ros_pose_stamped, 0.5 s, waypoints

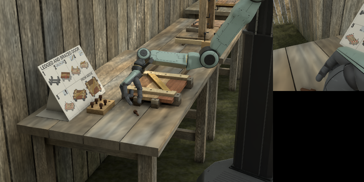R 585 -365 60, 22 51 -83, 91 -41 -1, 15, tips 19 33 149, 20 80 150, 8 53 89, -13 48 80. Base. Camera 2073 911 870, -71 -60 -36, -64 77 -1
pose: {position: {x: 0.5849, y: -0.3647, z: 0.0604}, orientation: {x: -0.806, y: -0.517, z: -0.241, w: 0.160}}
gripper: {position: 0.0148}
thumb: {thumb_x: 0.0193, thumb_y: 0.0326, thumb_z: 0.1486}
index: {index_x: 0.0201, index_y: 0.0805, index_z: 0.1503}
middle: {middle_x: 0.0081, middle_y: 0.0525, middle_z: 0.0893}
ring: {ring_x: -0.0132, ring_y: 0.0482, ring_z: 0.0797}
base: {forward: 0.0000, left: 0.0000, turn_left: 0.000}

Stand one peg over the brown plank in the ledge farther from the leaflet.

pose: {position: {x: 0.5930, y: -0.3570, z: 0.0421}, orientation: {x: -0.802, y: -0.506, z: -0.267, w: 0.171}}
gripper: {position: 0.0152}
thumb: {thumb_x: 0.0192, thumb_y: 0.0327, thumb_z: 0.1486}
index: {index_x: 0.0204, index_y: 0.0802, index_z: 0.1498}
middle: {middle_x: 0.0080, middle_y: 0.0525, middle_z: 0.0894}
ring: {ring_x: -0.0132, ring_y: 0.0482, ring_z: 0.0793}
base: {forward: -0.0001, left: 0.0000, turn_left: 0.001}
